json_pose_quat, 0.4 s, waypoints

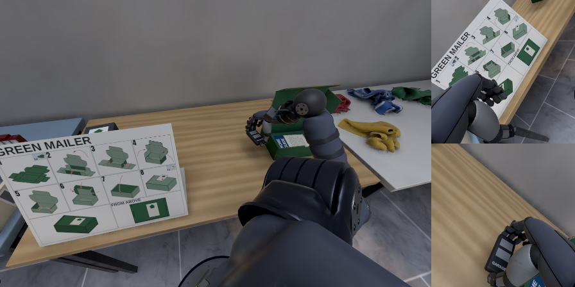R 271 -480 907, 8 12 -99, 92 -39 2, 71, tips 15 7 124, 21 93 125, 4 93 125, -13 92 121, -28 90 109. L 388 211 955, 3 -7 -100, -40 91 -7, 45, tips 15 -17 124, 21 -77 126, 4 -77 125, -13 -78 122, -27 -80 109. Base. Head -49 46. Camera 103 -61 1307, 46 -52 -72, -75 -66 0
{"right": {"position": [0.271, -0.480, 0.907], "rotation": [0.030, -0.831, -0.552, -0.065], "gripper": 0.071, "thumb": [0.015, 0.007, 0.124], "index": [0.021, 0.093, 0.125], "middle": [0.004, 0.093, 0.125], "ring": [-0.013, 0.092, 0.121], "little": [-0.028, 0.090, 0.109]}, "left": {"position": [0.388, 0.211, 0.955], "rotation": [0.007, -0.207, 0.978, -0.035], "gripper": 0.045, "thumb": [0.015, -0.017, 0.124], "index": [0.021, -0.077, 0.126], "middle": [0.004, -0.077, 0.125], "ring": [-0.013, -0.078, 0.122], "little": [-0.027, -0.080, 0.109]}, "base": [0.000, 0.000, 0.000], "head": [-0.849, 0.801]}

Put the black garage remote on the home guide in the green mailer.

{"right": {"position": [0.203, -0.540, 0.897], "rotation": [0.030, -0.834, -0.546, -0.064], "gripper": 0.057, "thumb": [0.015, 0.026, 0.123], "index": [0.021, 0.081, 0.125], "middle": [0.004, 0.091, 0.125], "ring": [-0.013, 0.088, 0.121], "little": [-0.027, 0.090, 0.109]}, "left": {"position": [0.388, 0.212, 0.955]}}
